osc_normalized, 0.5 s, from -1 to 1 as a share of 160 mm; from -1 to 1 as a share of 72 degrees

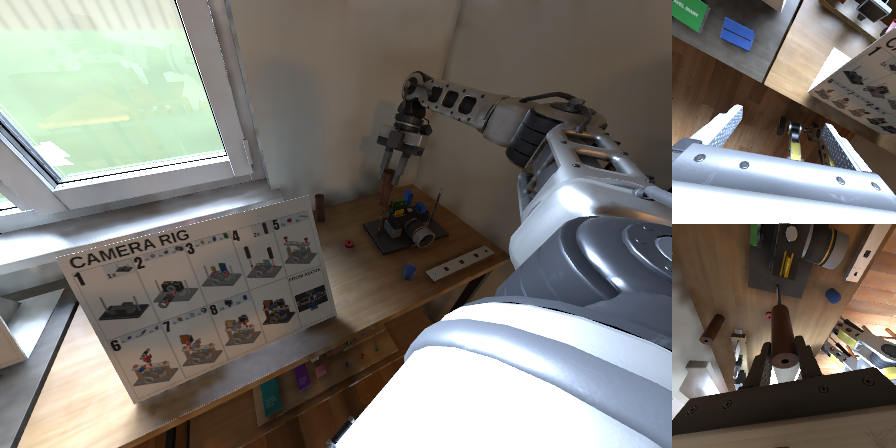R 423 -508 234, -4 34 -94, -99 -12 0, 31. L 392 281 338, 15 0 -99, 0 -100 0, 110. Base. Head -40 41. Camera 104 -54 537, 58 -48 -66, -64 -76 0

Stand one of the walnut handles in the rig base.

[0.001, 0.004, -0.072, 0.000, 0.000, 0.000, 0.52, 0.000, 0.000, 0.000, 0.000, 0.000, 0.000, -1.00, 0.000, 0.000, 0.000, 0.000, 0.000]
